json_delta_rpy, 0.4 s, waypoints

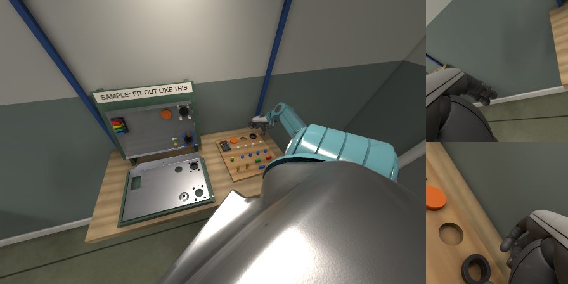R 301 -716 56, 0 1 -100, 98 -21 0, 29, tips 16 16 107, 16 78 107, 6 43 74. L 362 302 255, 0 0 -100, -100 0 0, 96, tips 15 12 123, 21 -106 124, 4 -106 125. Base. Head -50 46. Camera 84 -62 633, 45 -53 -72, -76 -65 0

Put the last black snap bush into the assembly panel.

{"right": {"position": {"x": 3.5, "y": 6.3, "z": -37.8}, "rotation": {"roll": -0.4, "pitch": 0.1, "yaw": -0.3}, "grip": 0.31, "thumb": {"thumb_x": -0.1, "thumb_y": -0.2, "thumb_z": 0.0}, "index": {"index_x": 0.0, "index_y": -0.1, "index_z": 0.1}, "middle": {"middle_x": 0.0, "middle_y": 0.0, "middle_z": 0.1}}, "left": {"position": {"x": 0.0, "y": 0.2, "z": -0.1}}, "base": {"forward": 0.2, "left": 0.0, "turn_left": 0.0}}
